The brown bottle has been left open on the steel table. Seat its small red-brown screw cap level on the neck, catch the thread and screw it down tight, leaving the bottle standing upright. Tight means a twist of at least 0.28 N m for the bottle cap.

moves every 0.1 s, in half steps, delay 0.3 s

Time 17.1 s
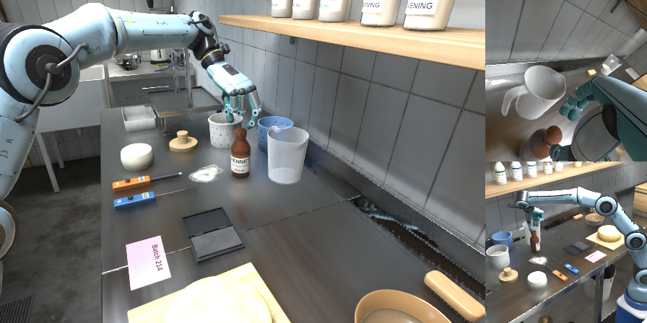C529 R496571441504600500581497442051t518521648i528590649m507590649r488549578l475547570e417519358

Rt501574447i501536477m498555476r491620517l472588529
Rt483549463r495593482l480583499
Rt487519487i500508492m499514488r500534482l493547483
Rt495503499i500495503m500504497r501504497l500512492
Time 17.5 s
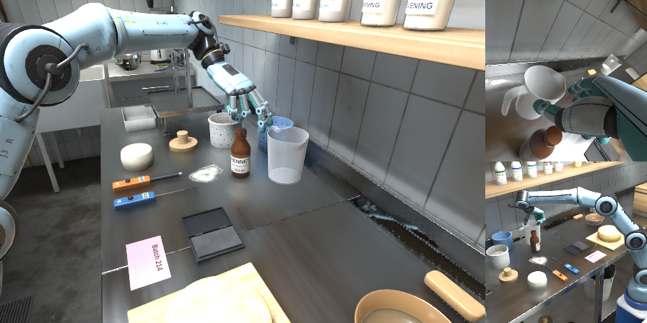C529 R496571441504600500581497442057t576562633i531642638m507633651r486558621l477549594e417519358

Rt502497502i498468514m500480511r502486509l501500500
Rt503496504i497443512m500447516r503462514l505482509
Rt504494505i497444501m500434504r504442506l509459508
Rt505494504i498463491m500450492r503447494l510451498
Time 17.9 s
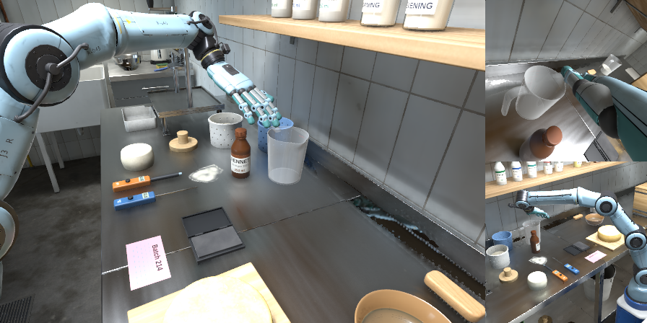C529 R496571441504600500581497442033t571621589i531667620m505678626r480665623l450639608e417519358

Rr501470492l506467493
Rm500492496
Rr500496498l501495497
Ri500494504m499493504r500494504l497494503
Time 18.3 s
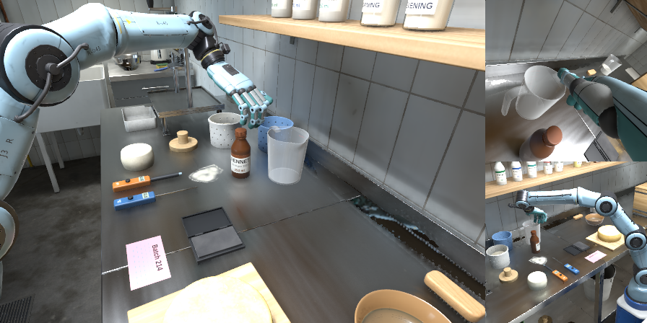C529 R496571441504600500581497442000t574617593i528605630m505615639r484614635l458607618e417519358

Rm499493504r499493504l497494503
Ri499494504m499493504r499493504l498494503
Ri499493503m500493503r500493503l500494503
Ri499493503m500493503r501493503l500494503
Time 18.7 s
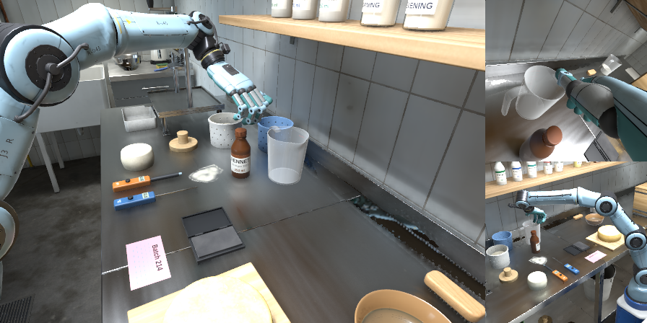C529 R496571441504600500581497442000t577614595i527594626m505599634r484593628l462582611e417519358

Ri500493503m500493503r501493503l501494502
Ri500493503m500492503r501493503l501495502
Ri499493502m500492503r501493502l502495502
Ri499493502m500492502r501493502l502495502
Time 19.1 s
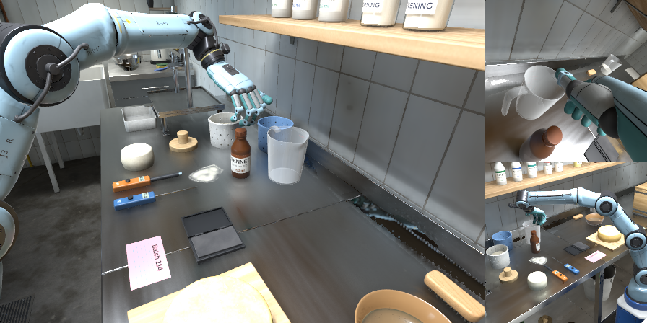C529 R496571441504600500581497442000t577614595i527586631m504590638r483585634l459575615e417519358

Ri499493502m500492502r501493502l502494502
Ri500493502m501492502r501493502l501494501
Ri500493501m501492501l501494501
Ri499493501m500495502r500498502l501497502
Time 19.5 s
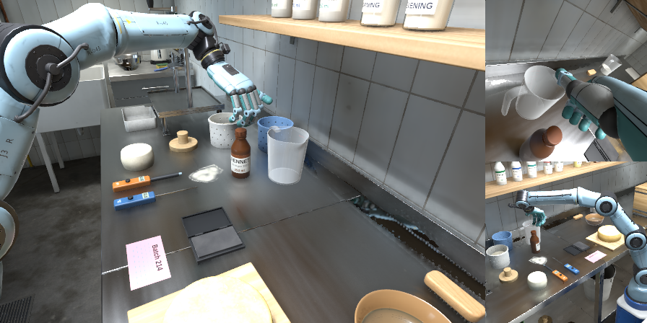C529 R496571441504600500581497442000t577614595i526576635m504579643r485575637l462567618e417519358

Ri499493501m500498503r500501503l500500502
Ri499492500m500501503r500502503l499502503
R500500500499496498500i500494501m500502503r500503503l499503503
R503502501497486495500i500497502l499503503
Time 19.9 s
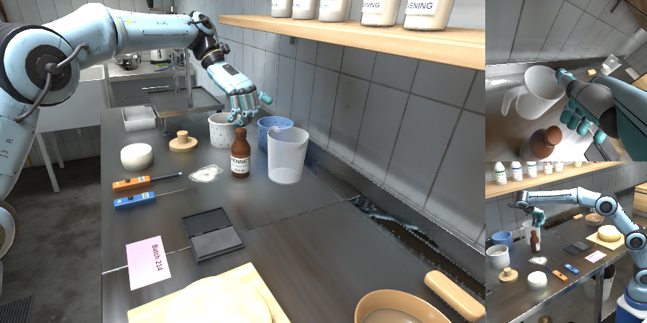C529 R496571441504600500581497442000t577614595i525568637m505570645r486569640l463561620e417519358

R504506502494474490500i500501503l499503503
R507512503490458485500i500503503l499503503
R509516503489444479500i500504503l499504502
R512516507490436473500i500504503l498504502
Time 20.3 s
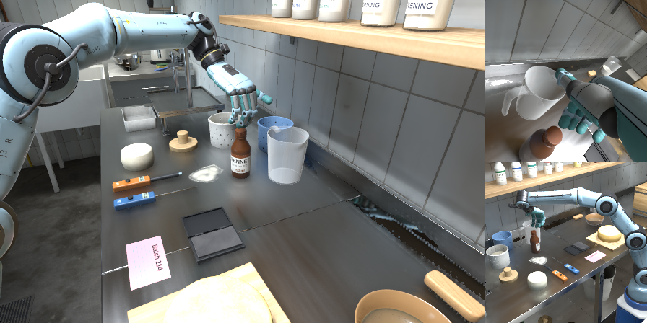C529 R496571441505600500583496444000t577614595i525560639m505572649r486572644l462564624e417518358

R511516510490432470500i500503503l498504502
R511518514494432468500i500503503l499503502
R511522514497432469500i500503503
R511528517499430469500i500504503
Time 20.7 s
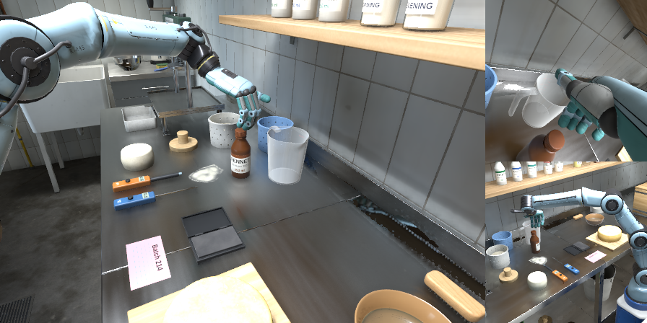C529 R498574442515599497593484468000t577614595i525564643m505572649r486572644l461569628e413515351

R507538519502432470500i500505503
R505556518505436475500i500505502
R501574516506444480500
R498588511506452487500
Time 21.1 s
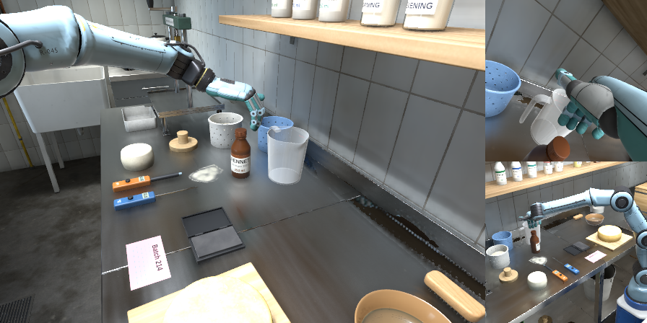C529 R501576444532595502594468505000t577614595i525569647m505572649r486572644l460572630e408512341

R495592508505462492500
R496582505504472495500
R495570503502478496500e507516500
R497556502
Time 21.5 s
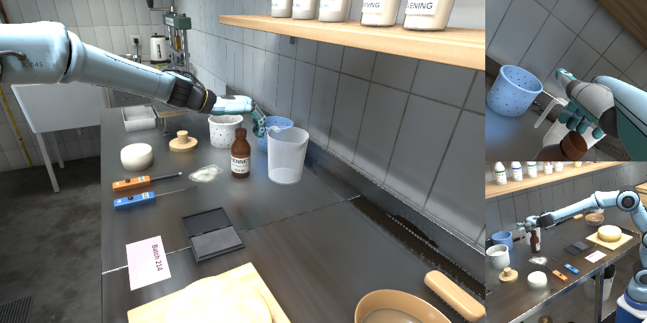C529 R503584448541590514585457530000t577614595i525574649m505572649r486572644l460572630e406512334

R500552500502492499500
R500548500502498499500
R500546500503500498500
R502544499502510499500
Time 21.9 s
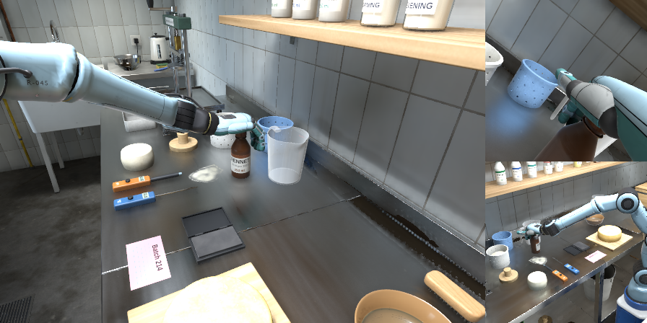C529 R502598449541588523577453543000t577614595i525574649m505572649r486572644l460572630e408515334

R504544495501520497500
R507542493501532497500
R509542492501542497500
R510542489500552496500
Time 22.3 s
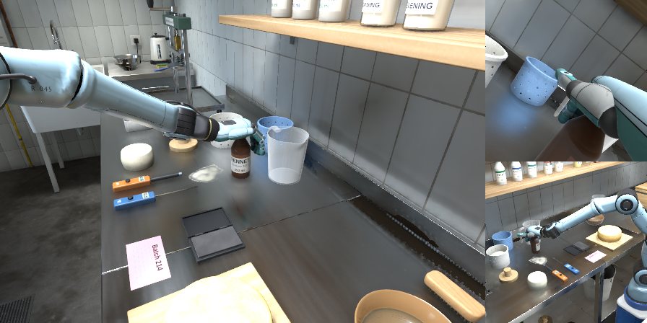C529 R502601449542588524576452544000t577614595i525574649m505572649r486572644l460572630e408516335

R510542486500560496500
R509542485500564496500
R508542483497566495500
R505542482497566495500
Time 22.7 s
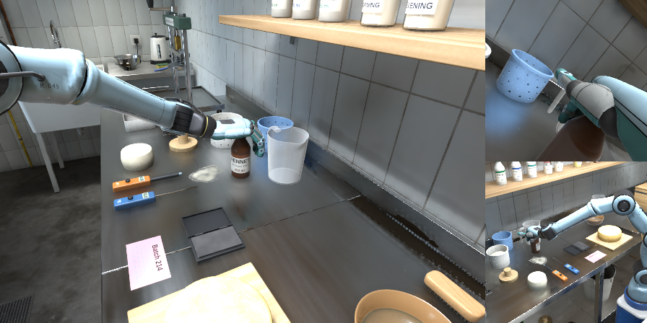C529 R503601448544588517583453530000t577614595i525574649m505572649r486572644l460572630e409517340

R504542481497566495500
R501542483497558495500
R500542486497548495500
R500542488497532495500
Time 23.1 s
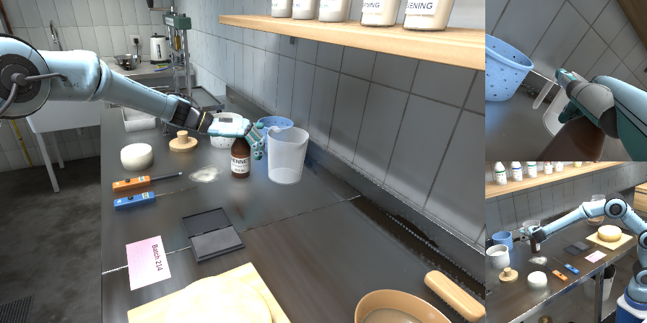C529 R505601445548588501588452501000t577614595i525574649m505572649r486572644l460572630e411521351

hold
hold
R500542496496504493500
hold
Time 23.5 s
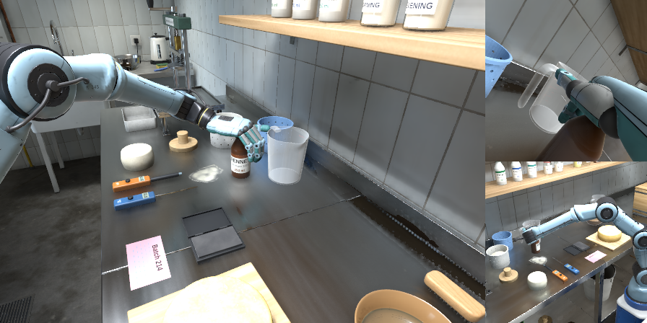C529 R505601442545588486584453473000t577614595i525574649m505572649r486572644l460572630e414526360

R500542496496502493500
hold
R500540496
R499526498497500495500
R499512498498500497500
R499498498499498498500
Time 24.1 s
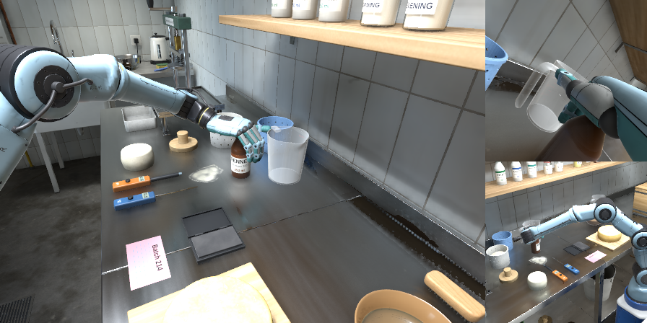C529 R505601442544588485583453471000t577614595i525574649m505572649r486572644l460572630e414526362

R498486501501494497500
R498482504500478496500
R497480509500460496500
R497482514501436497500
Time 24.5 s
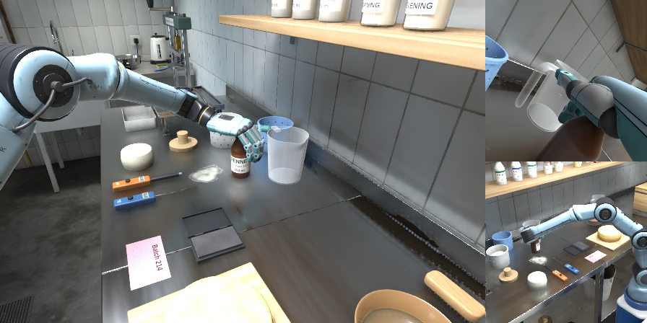C529 R505600442543589485584454471000t577614595i525574649m505572649r486572644l460572630e414526361

R495488518502418499500
R490494518500406500500
R486504519500406500500
R484508513501418502500
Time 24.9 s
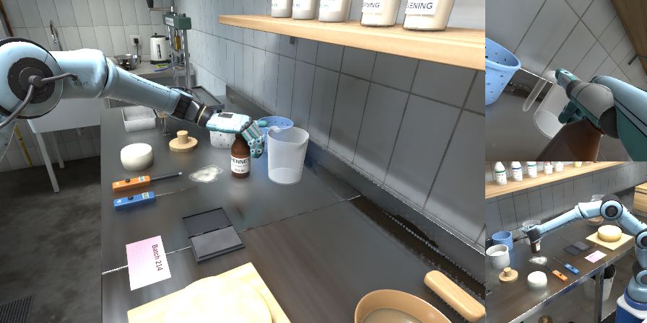C529 R505598444547588493587453487000t577614595i525574649m505572649r486572644l460572630e411522354

R484512508501436502500
R488520503503458501500
R494532502
R497540499
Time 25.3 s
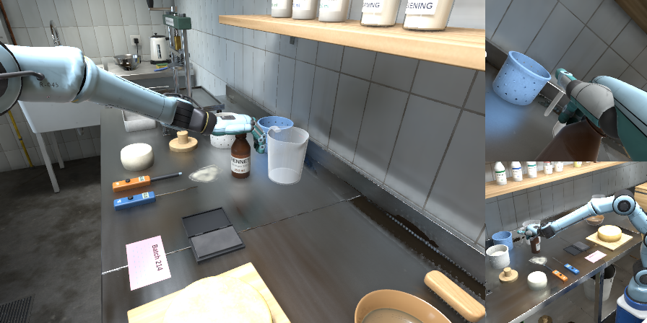C529 R503598448544588517581453534000t577614595i525574649m505572649r486572644l460572630e408517338

R500544500502498499500
R501544497501510497500
R504544495501520497500
R507544493501532497500e508512542
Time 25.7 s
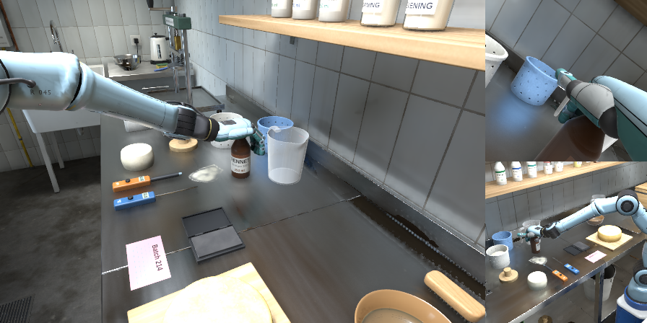C529 R502601449541588524576452544000t577614595i525574649m505572649r486572644l460572630e408518334

R508544490501542497500
R510544489500552496500
R510544486500560496500
R511544484498564494500
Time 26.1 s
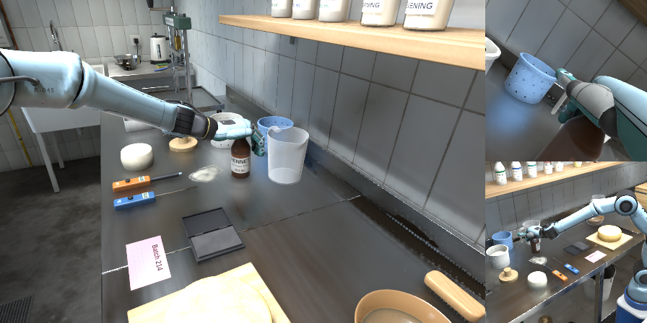C529 R503601448543588519581453535000t577614595i525574649m505572649r486572644l460572630e408518336

R510544482498566494500
R507544481497568495500
R504544481497566495500
R503544482497560495500
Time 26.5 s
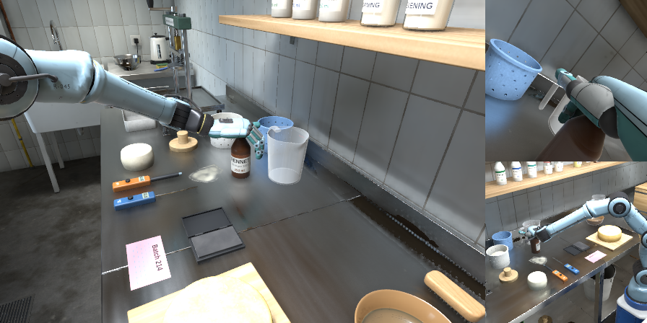C529 R504601446547588507587453513000t577614595i525574649m505572649r486572644l460572630e409519345

R500544486497548495500
R500544488496532493500
R499544491496518493500
hold
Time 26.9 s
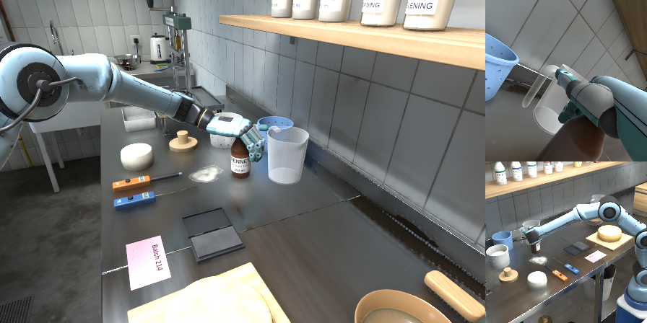C529 R505601443546588491586453482000t577614595i525574649m505572649r486572644l460572630e412524357

hold
hold
hold
R501528497497500495500
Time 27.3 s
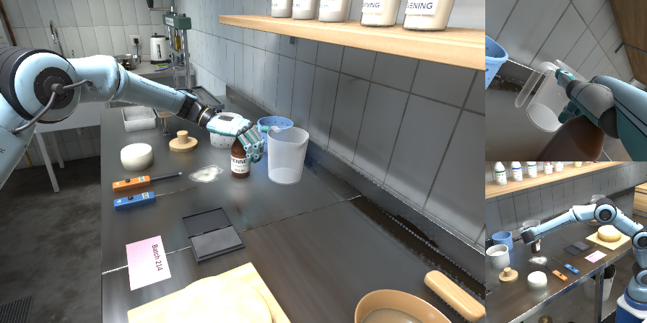C529 R505601442544588484583453471000t577614595i525574649m505572649r486572644l460572630e414527362

R499512498498500497500
R500498500501498497500
R500486500501494497500
R499480506501478497500
R499480510501456497500
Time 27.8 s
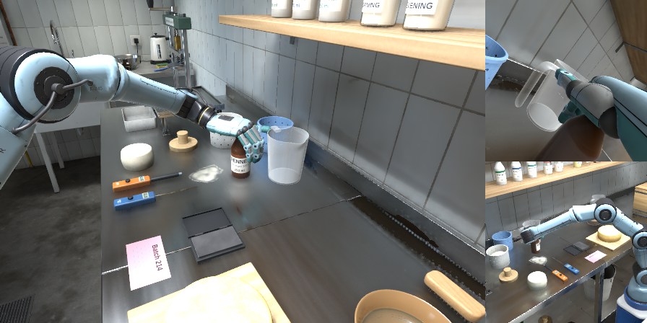C529 R505601442543589484584454471000t577614595i525574649m505572649r486572644l460572630e414527361

R497482514501432497500
R493488519501414497500
R489496519502402499500
R483504518500400500500
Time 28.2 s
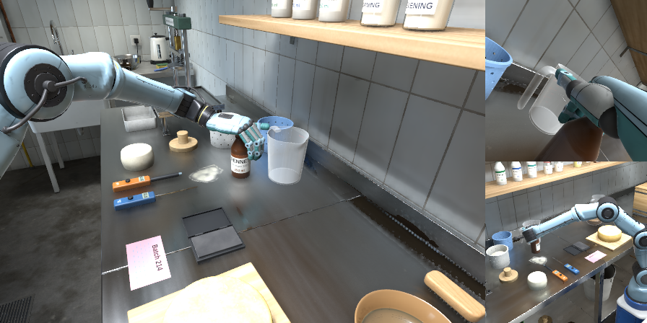C529 R505599443545589489586454479000t577614595i525574649m505572649r486572644l460572630e412524357

R483508514501414502500
R482510509501432502500
R486520504501456502500
R493528500
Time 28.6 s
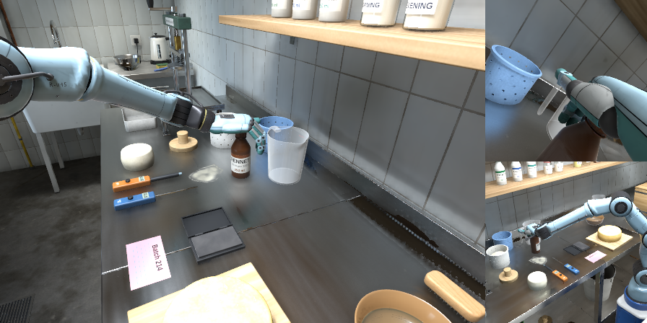C529 R504598447546588511585453522000t577614595i525574649m505572649r486572644l460572630e408518341

R497540499502490499500
R500546500503498498500
R500558500502500496500
R501566497
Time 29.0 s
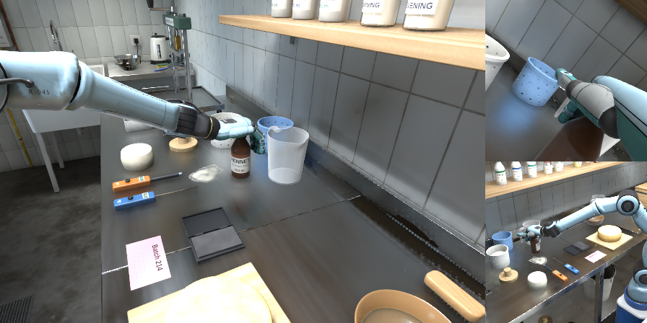C529 R502600449540588524575453547000t577614595i525574649m505572649r486572644l460572630e408518333

R502568496501508497500
R504568495501518497500
R507568493501530494500
R509568492503540493500
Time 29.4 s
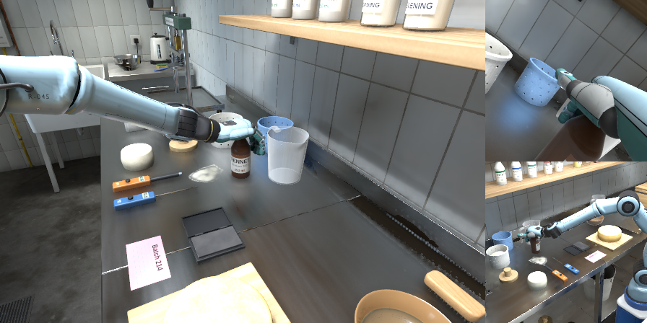C529 R502601449540588526574452547000t577614595i525574649m505572649r486572644l460572630e408519333

R511568491502546492500
R511568488500550493500e514532570
R510568486499552491500
R510566486499552491500
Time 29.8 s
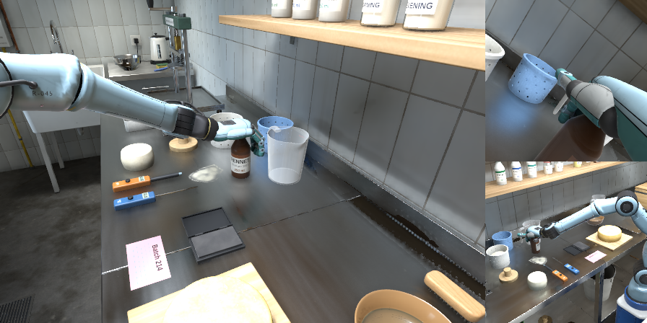C529 R502601449542588520580453538000t577614595i525574649m505572649r486572644l460572630e408519335

R509566485499550491500
R509566485498548489500
R506568484496546491500
R505568485496544491500
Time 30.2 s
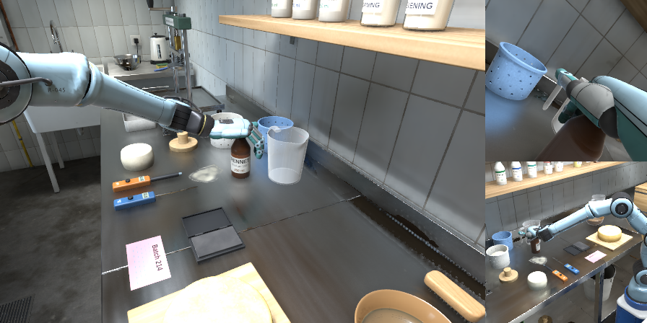C529 R504601447546588509587453517000t577614595i525574649m505572649r486572644l460572630e409520343

R505566485496542491500
R505566485496538491500
R506566487495536492500
R506566487495534492500
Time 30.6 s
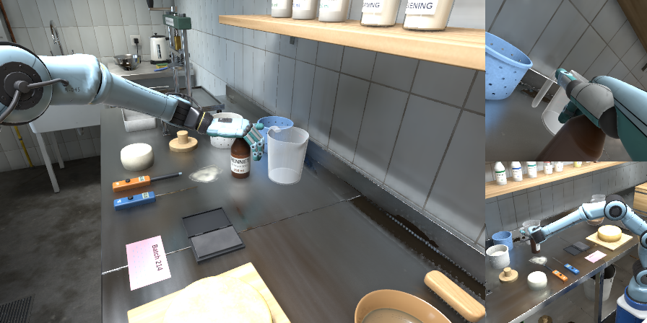C529 R504601445547588498588453497000t577614595i525574649m505572649r486572644l460572630e410523351

R506566487495532492500
R504566488495528492500
R505566490495522492500
hold
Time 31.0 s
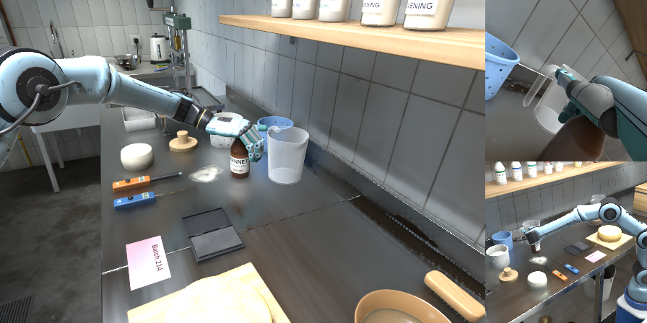C529 R504601443546588489586453481000t577614595i525574649m505572649r486572644l460572630e412526357

hold
hold
hold
R502546496497504495500
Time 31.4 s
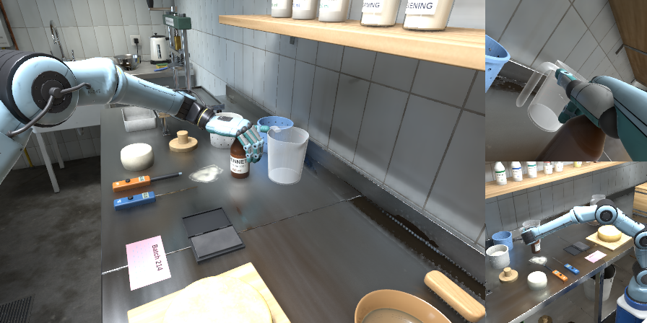C529 R504601442545588485583452472000t577614595i525574649m505572649r486572644l460572630e413528361

R501524497499502498500
R500502500499500498500
R500476500499498498500
R501442502501494497500
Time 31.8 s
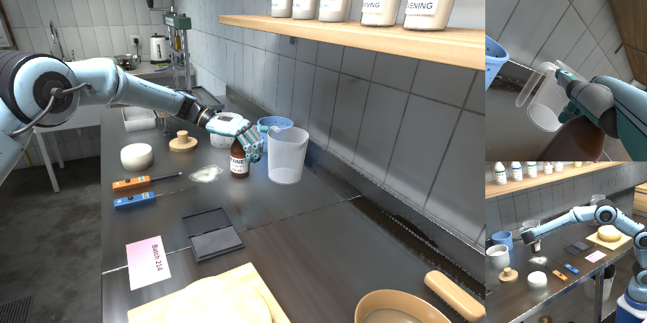C529 R504601442545588484583453471000t577614595i525574649m505572649r486572644l460572630e413528361

R498406501501490497500
R495376496502486499500
R488368489500484500500
R470376465500484500500
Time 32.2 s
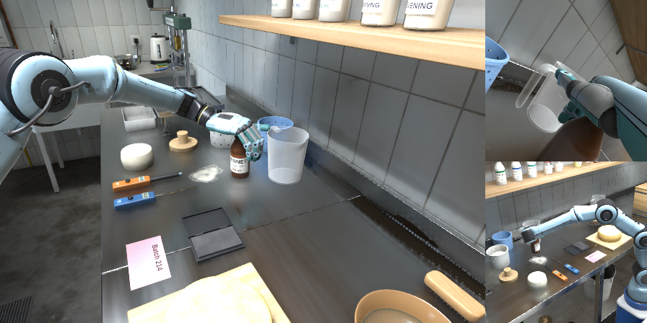C529 R504600442544589485584454473000t577614595i525574649m505572649r486572644l460572630e413527360

R452392440500486500500
R442416425502488499500
R441438424500492500500
R451458434500494500500
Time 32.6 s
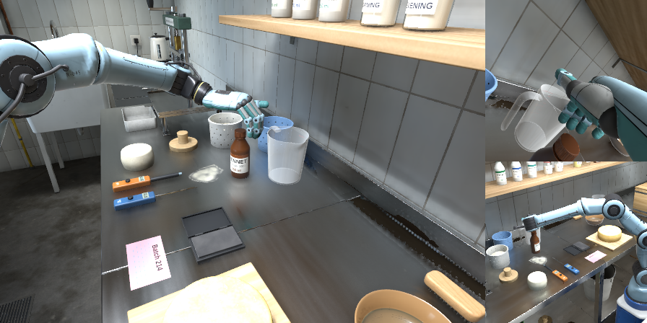C529 R503579441545588489586453480000t577614595i525574649m505572649r486572644l460572630e409520351

R462470448
R477482467
hold
hold
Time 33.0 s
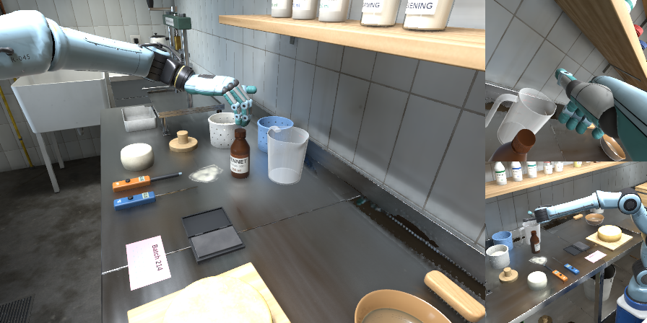C529 R494567430547588492587453484000t577614595i525574649m505572649r486572644l460572630e402513334

hold
hold
hold
hold
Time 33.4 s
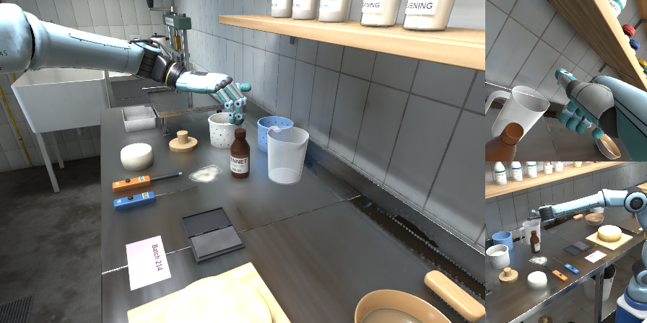C529 R491565426546588492587453485000t577614595i525574649m505572649r486572644l460572630e400512329

hold
R500500500500498500500
hold
hold
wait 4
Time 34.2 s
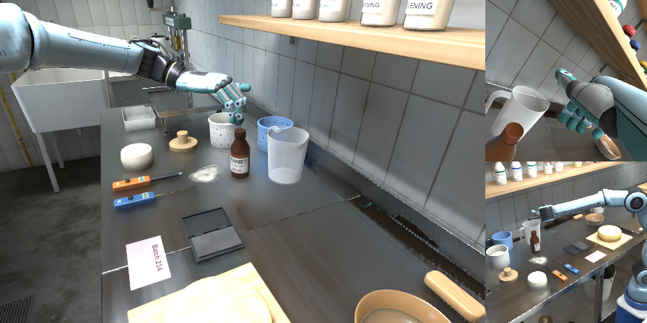C529 R491565426546588492587453486000t577614595i525574649m505572649r486572644l460572630e399512329

hold
hold
hold
hold
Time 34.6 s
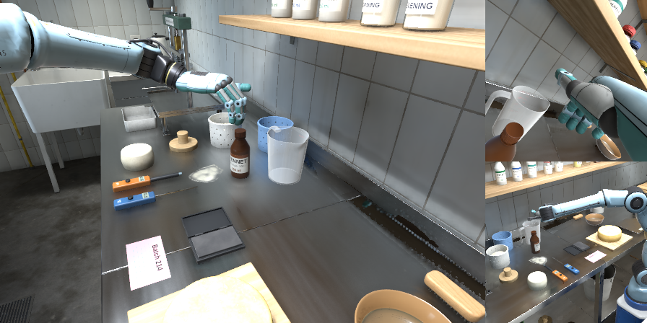C529 R491565426546588492587453486000t577614595i525574649m505572649r486572644l460572630e399512329

hold
hold
hold
hold
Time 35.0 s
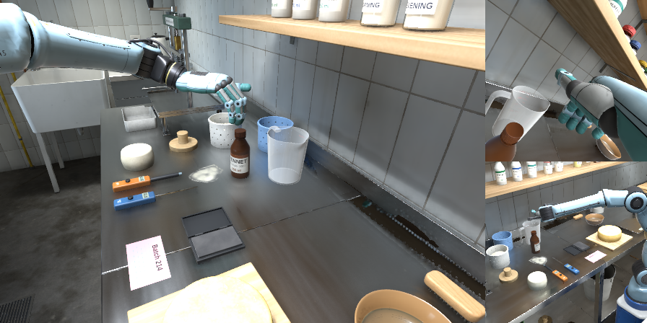C529 R491565426546588492587453486000t577614595i525574649m505572649r486572644l460572630e399512329

done
